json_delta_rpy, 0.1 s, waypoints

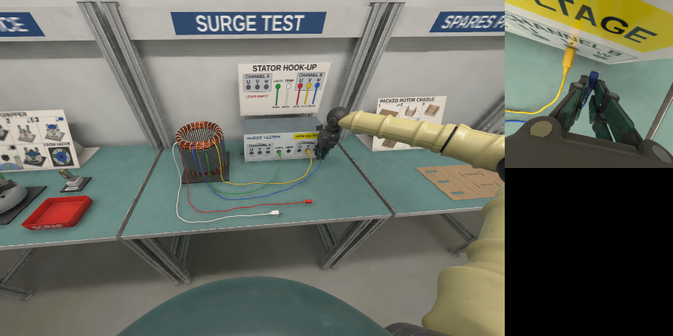R 804 -402 76, 17 -1 -98, 4 -100 1, 13. Camera 133 -6 628, 73 -4 -68, -6 -100 0

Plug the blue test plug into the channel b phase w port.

{"arm": {"position": {"x": 5.2, "y": -0.1, "z": 1.4}, "rotation": {"roll": 0.5, "pitch": 0.0, "yaw": -0.6}, "grip": 0.00}}
